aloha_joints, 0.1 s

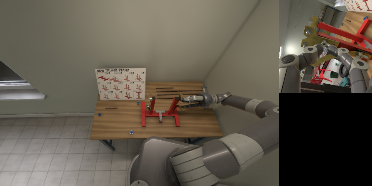R joints 60 78 38 85 -17 109 -12, 489 -48 255, -21 97 -7, 32 0 -95, 8, tips 0 -17 176, 30 122 159, 0 14 178, -30 125 157. Torso joints 974. Base. Camera 9 172 981, 54 12 -83, 22 -98 0
[1.052, 1.368, 0.669, 1.485, -0.294, 1.900, -0.202, 0.05, 0.000, -0.017, 0.176, 0.030, 0.122, 0.159, 0.000, 0.014, 0.178, -0.030, 0.125, 0.157, 0.974, 0.000, 0.000, 0.000]

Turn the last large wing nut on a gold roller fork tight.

[1.142, 1.449, 0.816, 1.488, -0.405, 1.855, -0.571, 0.05, 0.000, -0.016, 0.176, 0.030, 0.126, 0.156, 0.000, 0.014, 0.177, -0.030, 0.124, 0.157, 0.974, 0.000, 0.000, 0.000]
